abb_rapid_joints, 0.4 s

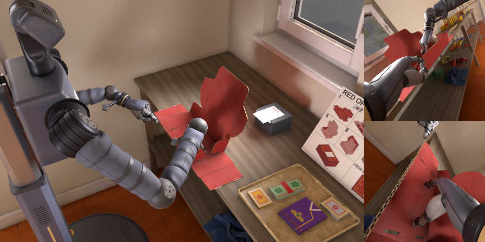R joints 34 21 -46 87 55 -58 -53, 552 -27 775, 32 0 -95, 9 100 3, 96, tips 15 -14 122, 24 106 124, 6 107 125, -10 40 66, -21 39 60. L joints -18 33 -1 111 89 -43 -61, 412 191 784, 29 -43 -85, -59 62 -52, 0, tips 33 -78 95, 29 -109 121, 5 -40 64, -10 -37 59, -22 -37 54. Torso joints 685. Base. Camera 24 -1022 1808, 32 71 -63, 89 -45 -5
T_ROB_R: MoveAbsJ [34.1,20.7,-46.3,86.9,54.6,-58.4,-53.2], vmax, fine, tool0;
T_ROB_R: g_MoveTo 96.0;
T_ROB_R: Set_thumb [14.7,-14.3,121.6];
T_ROB_R: Set_index [23.6,105.7,124.0];
T_ROB_R: Set_middle [6.4,106.8,125.0];
T_ROB_R: Set_ring [-9.9,40.2,65.6];
T_ROB_R: Set_little [-21.4,39.2,59.7];
T_ROB_L: MoveAbsJ [-18.1,32.7,-0.8,111.0,88.6,-43.4,-61.4], vmax, fine, tool0;
T_ROB_L: g_MoveTo 0.0;
T_ROB_L: Set_thumb [33.2,-78.1,94.6];
T_ROB_L: Set_index [28.7,-109.2,121.2];
T_ROB_L: Set_middle [5.1,-40.5,64.0];
T_ROB_L: Set_ring [-9.7,-37.2,58.9];
T_ROB_L: Set_little [-21.7,-37.2,54.4];
Set_torso [685.1];
Set_base [0.0,0.0,0.0];

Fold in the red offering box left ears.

T_ROB_R: MoveAbsJ [34.0,20.2,-47.1,84.6,53.8,-58.4,-53.9], vmax, fine, tool0;
T_ROB_R: g_MoveTo 90.4;
T_ROB_R: Set_thumb [18.9,-8.1,122.7];
T_ROB_R: Set_index [26.1,90.9,128.1];
T_ROB_R: Set_middle [6.5,106.6,125.9];
T_ROB_R: Set_ring [-10.0,39.7,64.9];
T_ROB_R: Set_little [-20.9,38.6,58.9];
T_ROB_L: MoveAbsJ [-13.1,42.1,-3.0,112.1,80.6,-51.3,-41.7], vmax, fine, tool0;
T_ROB_L: Set_thumb [33.3,-77.9,94.7];
T_ROB_L: Set_index [29.0,-110.2,120.9];
T_ROB_L: Set_middle [5.1,-40.0,64.1];
T_ROB_L: Set_ring [-9.7,-37.3,58.8];
T_ROB_L: Set_little [-21.7,-37.3,54.6];
Set_torso [684.2];
Set_base [0.1,0.0,0.0];
